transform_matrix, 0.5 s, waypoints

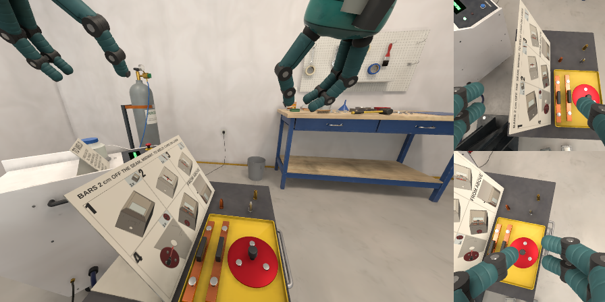R 469 -125 1061, 51 9 -86, 11 -99 -4, 23, tips 0 -20 145, 12 20 146, -12 20 146. L 466 218 1107, 53 -8 -84, -16 -99 -1, 96, tips 0 58 146, 12 -55 147, -12 -55 147. Base. Head 0 20. Camera 201 0 1064, 94 0 -34, 0 -100 0
right matrix: 0.854 0.109 0.509 0.469 0.072 -0.993 0.092 -0.125 0.516 -0.042 -0.856 1.061; gripper: 0.023; thumb: 0.000 -0.020 0.145; index: 0.012 0.020 0.146; middle: -0.012 0.020 0.146
left matrix: 0.833 -0.156 0.530 0.466 -0.136 -0.988 -0.077 0.218 0.536 -0.007 -0.844 1.107; gripper: 0.096; thumb: 0.000 0.058 0.146; index: 0.012 -0.055 0.147; middle: -0.012 -0.055 0.147
base: 0.000 0.000 0.000
head: -0.001 0.348

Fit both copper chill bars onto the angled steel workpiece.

right matrix: 0.928 0.016 0.373 0.489 -0.015 -0.997 0.081 -0.025 0.373 -0.080 -0.924 0.981; gripper: 0.021; index: 0.012 0.019 0.146; middle: -0.012 0.019 0.146
left matrix: 0.898 -0.147 0.414 0.477 -0.146 -0.989 -0.035 0.228 0.415 -0.029 -0.910 1.077; gripper: 0.063; thumb: 0.000 0.045 0.146; index: 0.012 -0.033 0.147; middle: -0.012 -0.033 0.147
head: -0.001 0.343
